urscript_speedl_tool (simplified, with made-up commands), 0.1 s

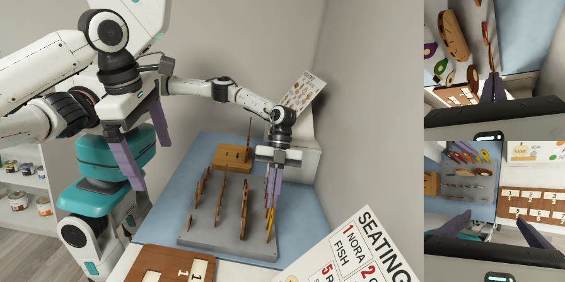R -107 250 468, 22 95 21, -20 25 -95, 128. L 205 439 598, -7 91 -41, 99 0 -17, 3. Base. Camera 531, 3 39 92, 100 -7 0

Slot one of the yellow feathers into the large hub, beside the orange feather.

right: speedl(in_tool([0.000, 0.000, 0.000, 0.00, 0.00, 0.00]), a=5)
right: rq_move(0)
left: speedl(in_tool([-0.021, -0.008, -0.074, 0.00, 0.00, 0.00]), a=5)
left: rq_move(254)
set_base([0.000, 0.000, 0.00])
